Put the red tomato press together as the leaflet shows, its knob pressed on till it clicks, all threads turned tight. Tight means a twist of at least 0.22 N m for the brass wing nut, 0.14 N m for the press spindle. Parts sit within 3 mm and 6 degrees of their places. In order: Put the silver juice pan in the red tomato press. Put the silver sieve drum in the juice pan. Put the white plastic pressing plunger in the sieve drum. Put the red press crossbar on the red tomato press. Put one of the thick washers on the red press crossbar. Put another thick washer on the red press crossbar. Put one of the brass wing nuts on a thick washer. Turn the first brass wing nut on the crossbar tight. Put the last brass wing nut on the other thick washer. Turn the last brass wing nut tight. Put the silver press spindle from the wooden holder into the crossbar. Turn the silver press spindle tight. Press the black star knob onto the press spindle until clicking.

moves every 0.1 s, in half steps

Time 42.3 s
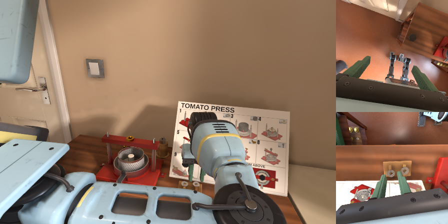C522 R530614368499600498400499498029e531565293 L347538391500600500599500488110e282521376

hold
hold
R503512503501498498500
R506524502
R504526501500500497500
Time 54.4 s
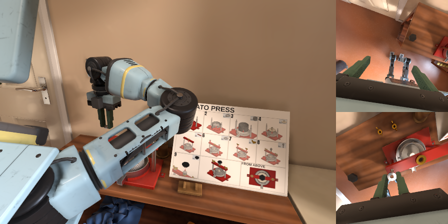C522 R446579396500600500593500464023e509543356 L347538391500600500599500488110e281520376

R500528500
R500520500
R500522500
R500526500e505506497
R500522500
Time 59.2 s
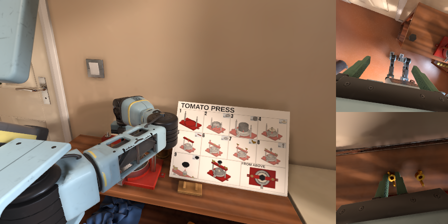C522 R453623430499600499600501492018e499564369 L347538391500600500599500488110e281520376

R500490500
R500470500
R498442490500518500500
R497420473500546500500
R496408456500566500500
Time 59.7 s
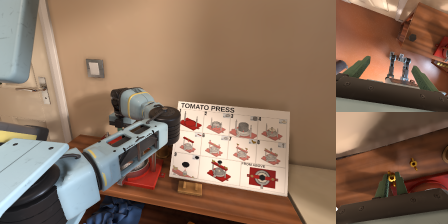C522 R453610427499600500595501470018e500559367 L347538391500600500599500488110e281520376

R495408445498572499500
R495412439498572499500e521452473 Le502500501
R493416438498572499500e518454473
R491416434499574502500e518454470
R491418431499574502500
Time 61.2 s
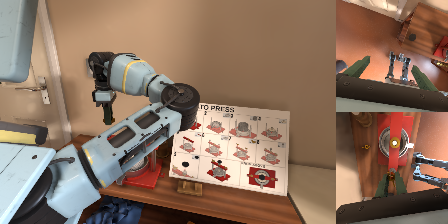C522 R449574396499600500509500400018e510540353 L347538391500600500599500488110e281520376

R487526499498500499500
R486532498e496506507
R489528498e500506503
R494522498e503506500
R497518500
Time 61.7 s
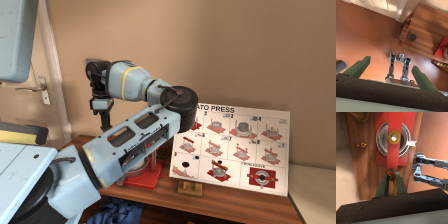C522 R446582395500600499509499400018e509541354 L347538391500600500599500488110e281520376

R502516501
R500516500
R500516500
R500514500500504500500
R500510500500528500500
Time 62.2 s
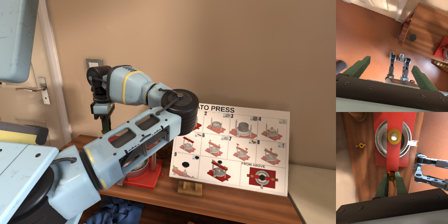C522 R446585395500600499506499400018e510543355 L347538391500600500599500488110e281520376

R499504502500556500500
R500504500500582500500e498488496
R500504500500600500500
R500504500500608500500
R500504500500606500500e501486493
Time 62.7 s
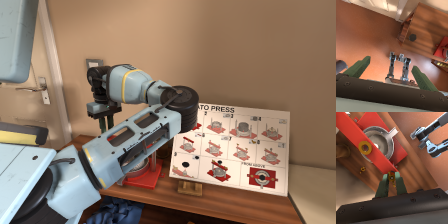C522 R446586395499600499430499429018e510541353 L347538391500600500599500488110e281521376

R500504500499592502500
R500504500499572502500
R500504500500542500500
hold
hold
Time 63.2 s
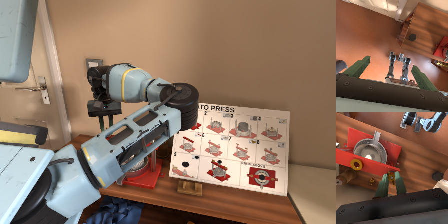C522 R446586395499600499406499465018e510539352 L347538391500600500599500488110e281520376

hold
R500504500500500500534
hold
hold
hold
hold
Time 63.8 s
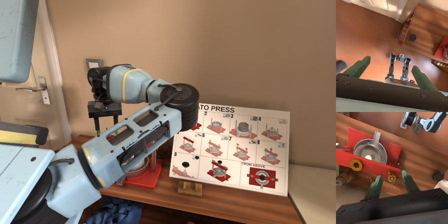C522 R446586395499600499406499465052e510539352 L347538391500600500599500488110e281520376

hold
R496494486500494500500
R487482460500484500500e503484487
R478480449500476500500
R469488457500474500500
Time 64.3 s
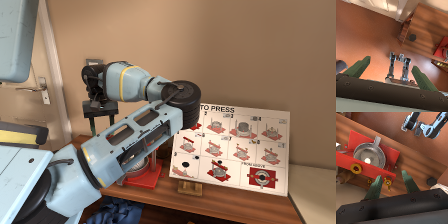C522 R444583389499600499410499456052e510537351 L347538391500600500599500488110e281520376

R462498477500474500500
R456500496500472500500
R463500515500472500500
R477500533500474500500
R498500541499474502500
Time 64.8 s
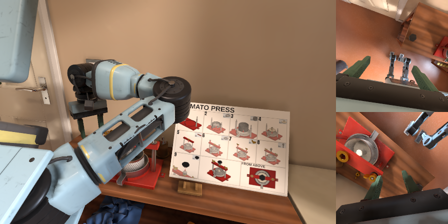C522 R435583389500600500424500435051e504536357 L347538391500600500599500488110e281520376

R522502538499472502500
R541502526500472500500
R550502509503474500500e529510473
R552502489502474501500
R545500467500474500500
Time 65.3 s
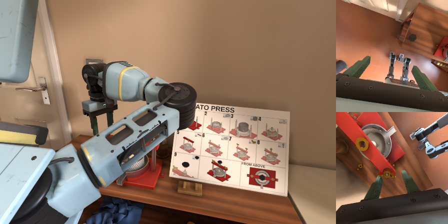C522 R444583394499600500443499418052e509540353 L347538391500600500599500488110e281520376

R527500454498474499500
R507500450500474500500
R484500457500474500500
R468500470498474499500
R460500491498474499500
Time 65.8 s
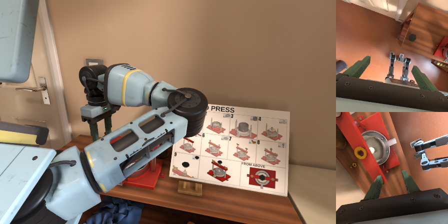C522 R445583383499600500465499406052e513541349 L347538391500600500599500488110e281520376

R460500513500472500500
R474502530500472500500e476494527
R492502543499474502500
R514500544499474502500
R535500539502472501500
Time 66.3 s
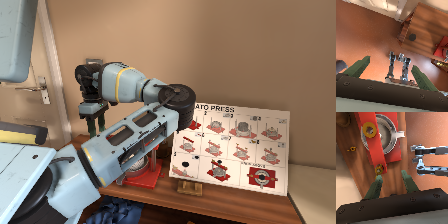C522 R441583390499600499489498401051e508541355 L347538391500600500599500488110e281520376

R550500522503474500500
R554502499501474498500
R548502481500474500500
R534502464500474500500
R514500457500474500500
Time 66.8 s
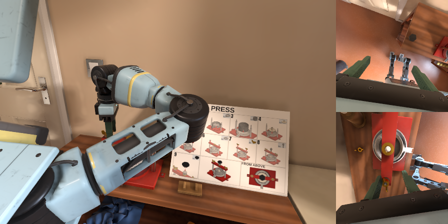C522 R452584389499600500514500401053e515545348 L347538391500600500599500488110e281520376

R493500457498474499500e508494485
R475500468498474499500
R462500486500472500500
R461500508499472502500
R468500530499474502500
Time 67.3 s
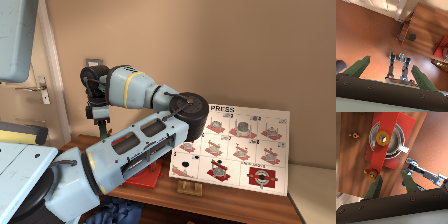C522 R447584383499600500539500408051e514544349 L347538391500600500599500488110e281520376

R485500545500474500500
R503500548500472500500
R524500545500474500500
R542500534502474501500
R552502514502474501500
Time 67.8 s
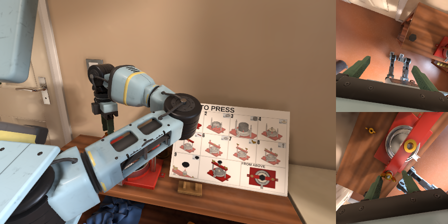C522 R449584394499600499561500420052e512547353 L347538391500600500599500488110e281520376

R552502492501474498500e529508464
R539500473501474498500e527506463
R523500462501474498500e522502466
R502500459500474500500
R479500466498474499500
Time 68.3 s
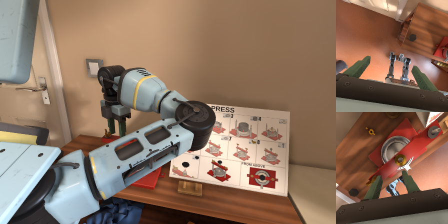C522 R457584388499600500578501438052e518548345 L347538391500600500599500488110e282521376

R463500481498474499500
R455500503500474500500
R461500527500472500500
R473502543500472500500
R492500552499474502500
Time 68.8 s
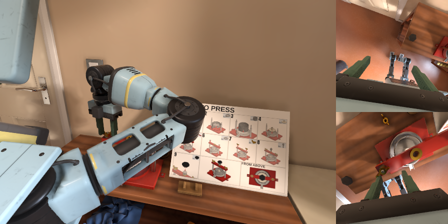C522 R448584391500600500591500459051e512548353 L347538391500600500599500488110e282521376

R513500552499474502500
R533500542502474501500
R546502524503474500500e517504480
R520504502501480498500
R463506481
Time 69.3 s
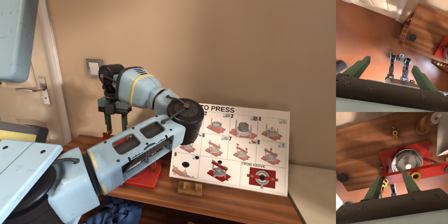C522 R454584399499600500598501481052e513549353 L347538391500600500599500488110e281520376

R440510474
R459514483
R488510495
R503506500
R503504500
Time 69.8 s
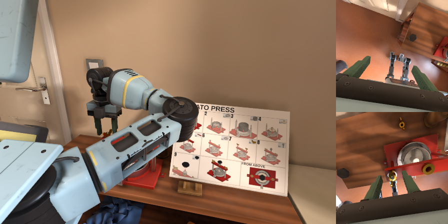C522 R446587395500600500598500482052e510549356 L347538391500600500599500488110e281520376

hold
hold
hold
R500500500500524500484
R500500503500546500460
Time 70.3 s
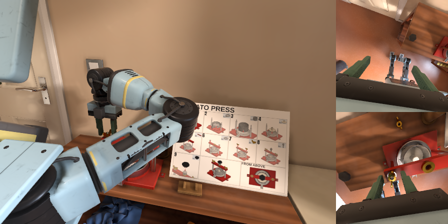C522 R446587395500600500595500470038e510549356 L347538391500600500599500488110e281520376

R500500503500536500460
R500500500500514500469
hold
R498500499500504500500
R498500499500526500500
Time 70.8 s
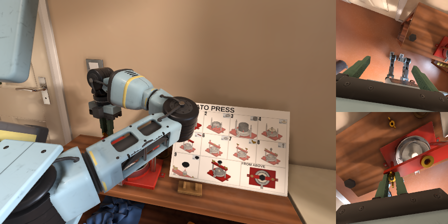C522 R446587395500600500590500456018e510549356 L347538391500600500599500488110e281520376

R500500500499554502500e501490496
R500500500500580503500
R500500500502600501500
R499500502500608500500e498484496
R499500502500610500500
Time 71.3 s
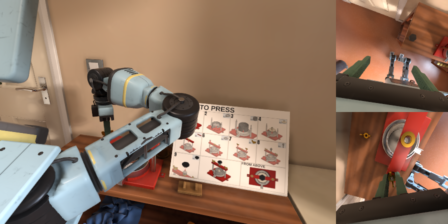C522 R446587395499600499528500404017e510546355 L347538391500600500599500488110e281520376

R499500502500610500500
R500500500500608500500e500484494
R500500500500594500500
R500500500500574500500
R500500500500542500500
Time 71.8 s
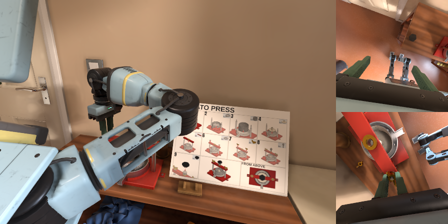C522 R446587395499600499449499414019e510543354 L347538391500600500599500488110e281520376

hold
hold
R500500500500502500529
hold
hold
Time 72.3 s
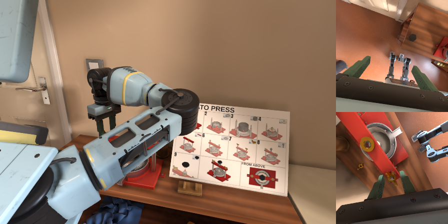C522 R446587395499600499447499416047e510543354 L347538391500600500599500488110e281520376

hold
R500496500
R500478500500498500500
R503458503500492500500
R514446517500462500500
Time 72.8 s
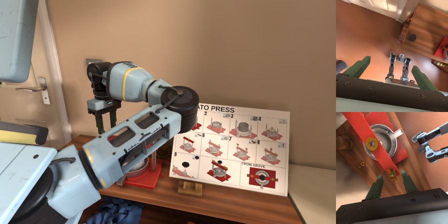C522 R447581396499600499452499413048e510541354 L347538391500600500599500488110e281520376

R528448535500432500500e494486500
R542480555500418500500
R551518566500414500492
R553546570500412500500
R551556566500412500500
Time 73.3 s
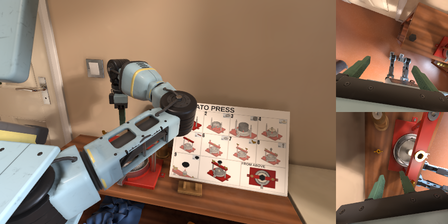C522 R459582412499600499527499404040e509545356 L347538391500600500599500488110e281520376

R544564559502412501500e499536513
R539574553502412501500e501534508
R533582545503412500500
R525588535501414498500
R516582524501420498500
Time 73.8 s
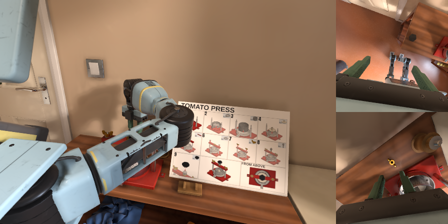C522 R468603424499600498588500453040e508555359 L347538391500600500599500488110e281520376

R509576514502432501500
R505556507502452501500
R503536503500472500500
R500516500
R498506499501496498500
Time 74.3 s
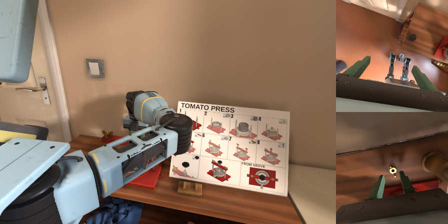C522 R469614425499600498599501483040e508562360 L347538391500600500599500488110e281520376

hold
hold
R504510501500502500500
R507524504
R506534502
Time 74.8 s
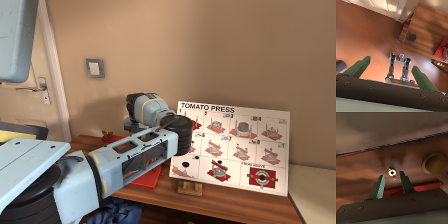C522 R470618426499600499599500483040e509563360 L347538391500600500599500488110e281520376

R502536501
R502530501
R500520500e500502500
R500512500
hold
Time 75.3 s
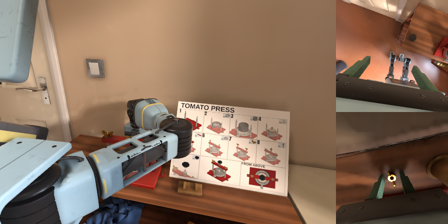C522 R470624426500600499599500483040e509565360 L347538391500600500599500488110e281520376

hold
hold
R500500500500500500460
hold
hold
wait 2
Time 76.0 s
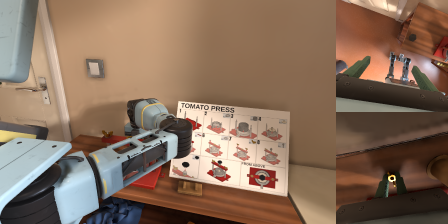C522 R470624426500600499599500483018e509565360 L347538391500600500599500488110e281520376

hold
R500488500
R500470500
R505448491500512500500
R515428473500534500500
R526418459500552500500
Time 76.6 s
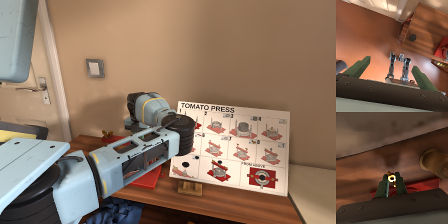C522 R471613423499600499596500472018e511561357 L347538391500600500599500488110e281520376

R532418448500558500500
R534424442498558499500
R537428439498556499500e532470448 Le498500499
R538428438499558502500e530470444
R540428436499558502500
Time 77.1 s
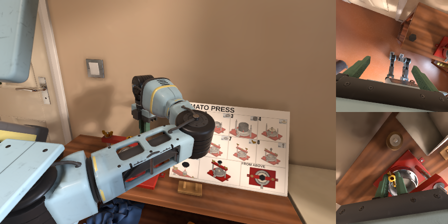C522 R481592408499600500567500426018e520553344 L347538391500600500599500488110e281520376

R541430435498558499500
R541434435498558499500
R540438436498556499500
R537448439498550499500
R529466451500540500500
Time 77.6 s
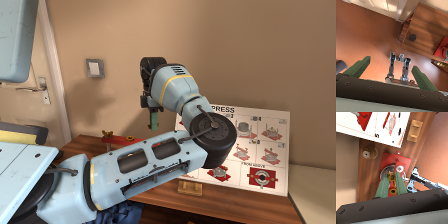C522 R491575391500600500522500402018e526550330 L347538391500600500599500488110e281520376

R521490467499526502500
R510504482497514500500
hold
R500502500
hold
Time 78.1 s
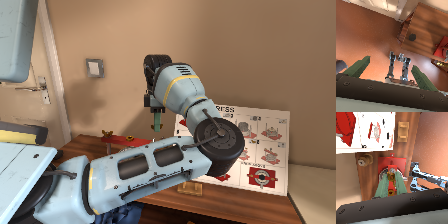C522 R494574386500600499509499400018e527551325 L347538391500600500599500488110e281520376

hold
R494514500502500501500
R487526499
R487530499
R489528501
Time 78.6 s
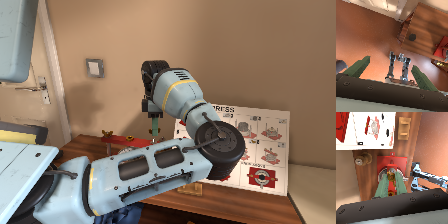C522 R492579386499600499509499400018e527552325 L347538391500600500599500488110e281520376

R494524500
R498518499
R500516500
R500516500
R500516500
